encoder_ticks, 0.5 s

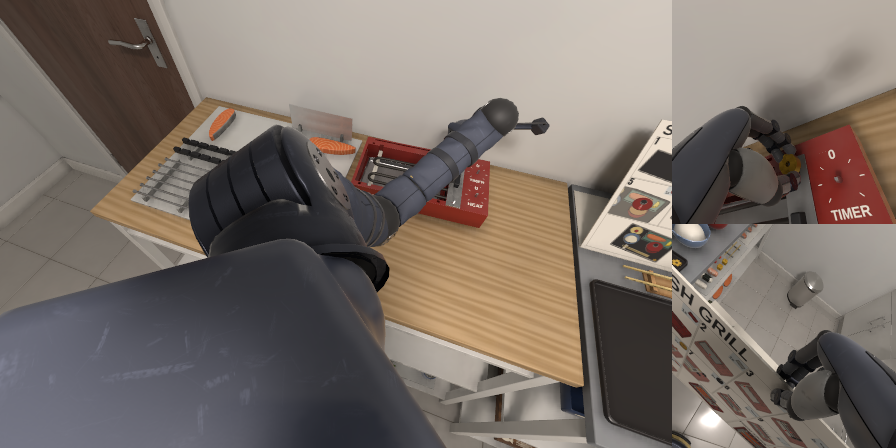R joints -4 124 7 125 93 -68 85, 417 -375 334, -16 14 -98, 73 -65 -21, 0, tips 15 39 124, 22 54 125, 5 50 126, -13 47 122, -27 50 109. L joints 28 21 14 78 -15 -86 46, 567 535 83, 0 0 -100, -38 -93 0, 17, tips 16 -30 124, 24 -63 125, 6 -62 125, -10 -43 56, -22 -41 51. Torso joints 796. Base. Head 73 56. Camera 72 67 645, 17 53 -83, 95 -30 0
2000,3461,2126,3474,3110,1272,3013,0,15,39,124,22,54,125,5,50,126,-13,47,122,-27,50,109,2370,2288,2202,2938,1872,1073,2569,17,16,-30,124,24,-63,125,6,-62,125,-10,-43,56,-22,-41,51,796,0,0,2048,2873,2686

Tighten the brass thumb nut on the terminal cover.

2001,3460,2125,3473,3111,1271,3011,0,15,53,119,20,46,122,5,45,124,-12,45,121,-27,49,109,2286,2387,2226,2979,2223,1206,2162,2,16,-51,116,22,-53,122,6,-54,121,-11,-44,55,-21,-41,51,796,0,0,2048,2872,2685
